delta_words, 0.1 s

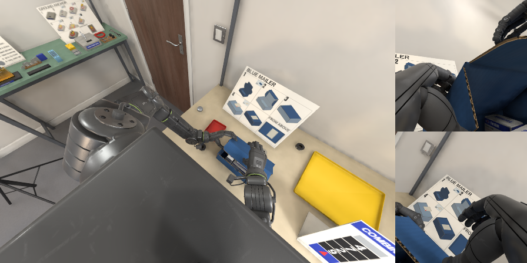R 204 517 197, 5 84 54, 36 -52 77, 56, tips 11 8 105, 18 76 106, 3 77 105, -10 77 103, -23 77 91. L 167 615 278, 79 39 -47, -60 64 -48, 61, tips 9 -1 104, 18 -75 105, 3 -76 105, -11 -76 102, -22 -69 93. Base. Head 42 60. Camera 1601, 0 87 50, 100 0 0

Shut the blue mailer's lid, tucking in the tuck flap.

R left 5 down 33 away 4 tipaway 0 open 11t503488499i500500500m500499500r500500500l500501500 L near 1 tipaway 0 close 15t507486501i500505500m500504500r500503500l500497499 B500500500 E499500
